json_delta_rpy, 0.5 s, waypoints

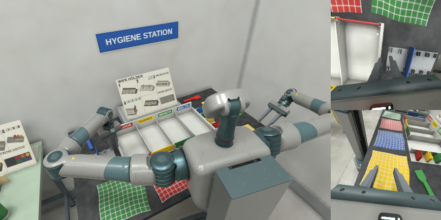R 377 -532 122, -13 76 -64, 99 17 0, 54. L 506 445 98, 0 -1 -100, -44 90 -1, 24. Base. Camera -376 334 982, 78 -20 -60, -28 -96 -4

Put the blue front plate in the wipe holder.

{"right": {"position": {"x": 0.1, "y": 0.3, "z": 0.1}, "rotation": {"roll": 0.0, "pitch": 0.1, "yaw": 0.0}}, "left": {"position": {"x": 8.2, "y": 104.2, "z": -10.5}, "rotation": {"roll": 0.5, "pitch": 0.1, "yaw": -15.4}}, "base": {"forward": 0.1, "left": 0.0, "turn_left": 0.0}}
